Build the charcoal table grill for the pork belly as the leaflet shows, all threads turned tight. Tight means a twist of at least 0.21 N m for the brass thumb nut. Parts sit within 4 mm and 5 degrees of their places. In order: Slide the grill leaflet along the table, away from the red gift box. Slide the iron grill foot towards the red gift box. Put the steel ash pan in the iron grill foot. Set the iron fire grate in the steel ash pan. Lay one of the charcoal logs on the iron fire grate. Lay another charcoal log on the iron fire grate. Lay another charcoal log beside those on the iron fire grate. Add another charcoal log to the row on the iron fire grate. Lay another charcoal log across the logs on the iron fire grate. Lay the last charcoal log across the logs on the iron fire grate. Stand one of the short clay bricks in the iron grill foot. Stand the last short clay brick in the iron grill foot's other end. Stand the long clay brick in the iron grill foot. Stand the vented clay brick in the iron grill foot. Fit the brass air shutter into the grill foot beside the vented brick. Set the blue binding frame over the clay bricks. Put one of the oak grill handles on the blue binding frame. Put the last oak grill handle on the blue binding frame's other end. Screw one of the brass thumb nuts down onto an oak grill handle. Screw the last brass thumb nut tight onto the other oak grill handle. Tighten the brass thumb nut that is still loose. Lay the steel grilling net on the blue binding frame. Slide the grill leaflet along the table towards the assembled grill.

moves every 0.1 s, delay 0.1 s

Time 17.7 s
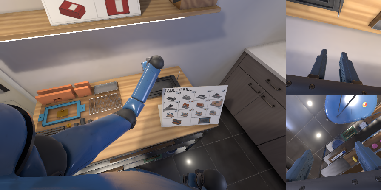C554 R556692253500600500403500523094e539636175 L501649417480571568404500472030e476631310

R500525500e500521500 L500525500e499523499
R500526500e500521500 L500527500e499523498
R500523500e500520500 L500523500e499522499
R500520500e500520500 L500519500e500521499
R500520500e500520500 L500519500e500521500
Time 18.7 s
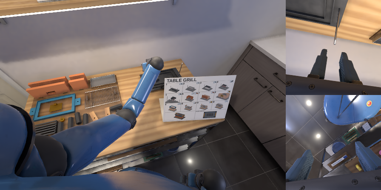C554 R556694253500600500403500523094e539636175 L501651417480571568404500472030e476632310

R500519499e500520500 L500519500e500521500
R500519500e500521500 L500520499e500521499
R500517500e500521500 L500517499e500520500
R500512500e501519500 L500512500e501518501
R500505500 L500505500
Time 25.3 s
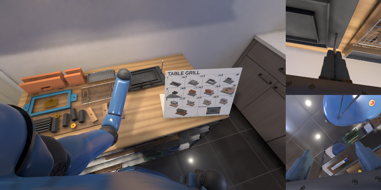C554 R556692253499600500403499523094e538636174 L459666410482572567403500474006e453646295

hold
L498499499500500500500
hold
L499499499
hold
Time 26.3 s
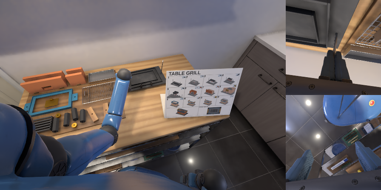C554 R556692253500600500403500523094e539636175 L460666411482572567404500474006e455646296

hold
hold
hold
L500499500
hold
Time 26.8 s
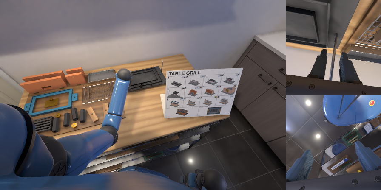C554 R556692253500600500403500523094e539636175 L460666411482572567404500474030e455646296

hold
L498496497
L496490492501499500500
L498486489501498501500
L502485487
L503487487500500500500
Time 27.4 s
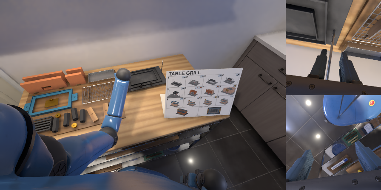C554 R556692253500600500403500523094e539636175 L459661406480571568404500472030e455647293

L503489489
L502492493
hold
hold
L500499500500501500500
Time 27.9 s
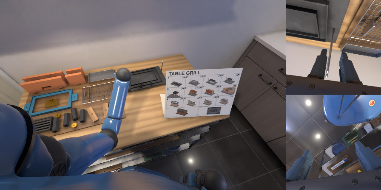C554 R556692253500600500403500523094e539636175 L460657403480571568404500472030e455648292

L501493500499505500500
L501486500496509499500
L499477501493516499500
L495471502492521499503
L488474504491523499500
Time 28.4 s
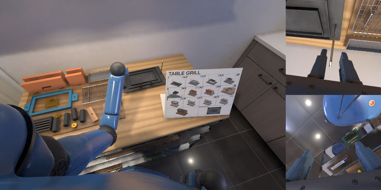C554 R556692253500600500403500523094e539636175 L459648403496577564400499495030e452645298

L481481506491523500500
L473493507491524502500
L467503508490526503500
L465512509490528503500
L465518509490529505500
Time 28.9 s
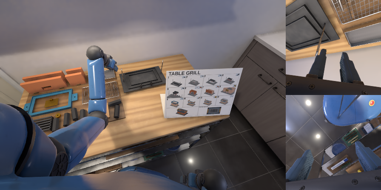C554 R556692253500600500403500523094e539636175 L445646407520587544410500543033e440635313

L464523508490530507500
L464525508491530508500
L465528508492530509500
L467530507493530510500
L473531505494528509500
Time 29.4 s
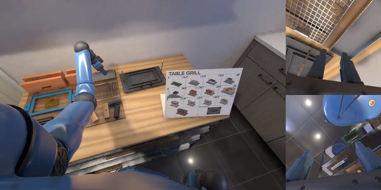C554 R556692253500600500403500523094e539636175 L425661412524596515447500585033e430619327

L480529503496524508500
L489524501498517507500
L495519500500510505500
L499511500500504503500
L500503500500501501500
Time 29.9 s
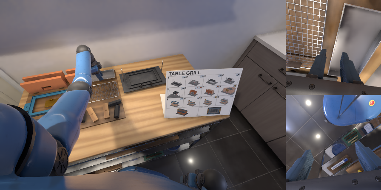C554 R556692253500600500403500523094e539636175 L419673413517598505473500596033e428610332

hold
hold
hold
L501503500
L501505500
L500505500
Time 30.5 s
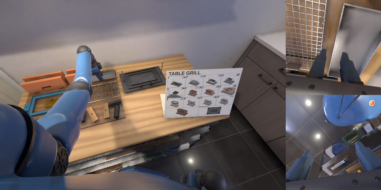C554 R556692253500600500403500523094e539636175 L419674413517598505473500596033e428610332

L500505500
L500505500
L500505500
L500505500
L500505500
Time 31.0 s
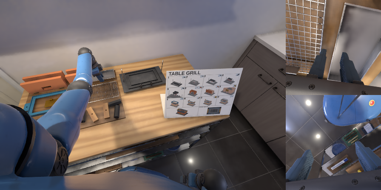C554 R556692253500600500403500523094e539636175 L419677413517598505473500596033e428609333

L500505500
L500504500
hold
hold
hold
L500500500500500500467
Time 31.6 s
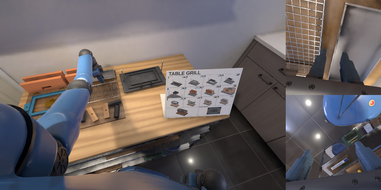C554 R556692253500600500403500523094e539636175 L419679413517598505473500596033e428609333

hold
L500499500
hold
hold
hold
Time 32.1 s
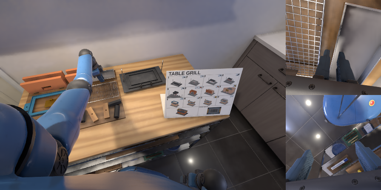C554 R556692253500600500403500523094e539636175 L419679413517598505473500596004e428609333

hold
hold
L500494500
L500483500
L501471501
L503463501
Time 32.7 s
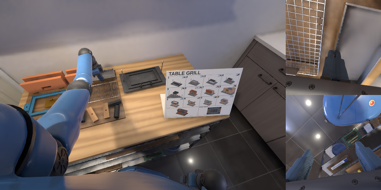C554 R556692253500600500403500523094e539636175 L420674413517599504473500596002e428610332

L512460503
L524462507
L536466511
L546470514
L551474514
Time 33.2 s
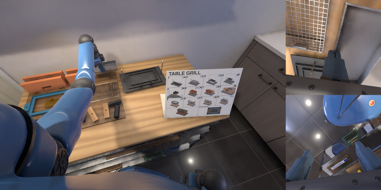C554 R556692253500600500403500523094e539636175 L432654417517599505473500596002e436605336

L552476513
L553477510501499500500
L553477505
L553477498
L553477492
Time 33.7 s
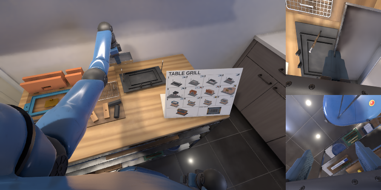C554 R556692253500600500403500523094e539636175 L461642422516599505472500596002e451598340

L552479487500500500500
L549480483
L544487482
L538499483
L532512486
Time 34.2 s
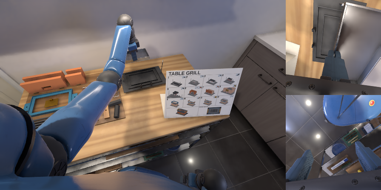C554 R556692253500600500403500523094e539636175 L485633415516599505472500596002e462601337

L525525489
L519539491
L513550494
L508552496
L503549498
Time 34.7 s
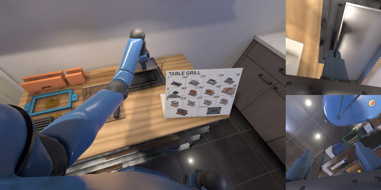C554 R556692253500600500403500523094e539636175 L499653409516599504472500596002e468612330

L500541500
L499530500
L499516500501499500500
L499506500
hold
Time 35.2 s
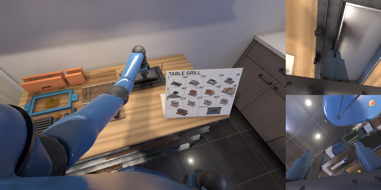C554 R556692253500600500403500523094e539636175 L500670408516599505471500596002e468615329

hold
hold
hold
L500501500501500500500
L500503501
L500503501501500500500
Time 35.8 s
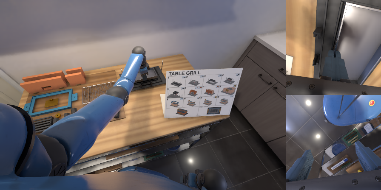C554 R556692253500600500403500523094e539636175 L499671409516598505471499596002e467615328

L500501500
L500501500501500500500
hold
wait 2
L500499499
hold
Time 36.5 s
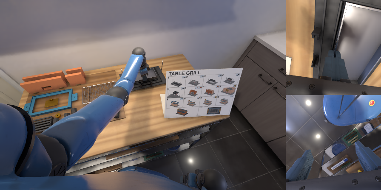C554 R556692253500600500403500523094e539636175 L499672409517598506471499596002e467615328

L500501499
L500503500
L500505500
L500504500
L500504500
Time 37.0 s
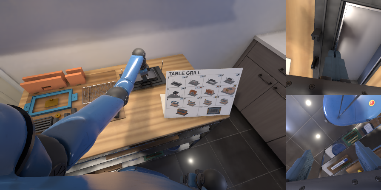C554 R556692253500600500403500523094e539636175 L499674409517598506471499596002e467615328

L500504500
L500504500
L500502500
hold
hold
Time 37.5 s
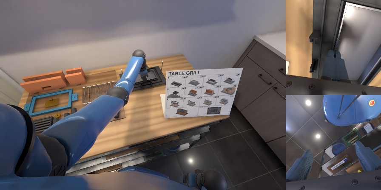C554 R556692253500600500403500523094e539636175 L499676409516598506471498596002e468615328

L500502500500499499517
hold
hold
hold
L500500500
hold
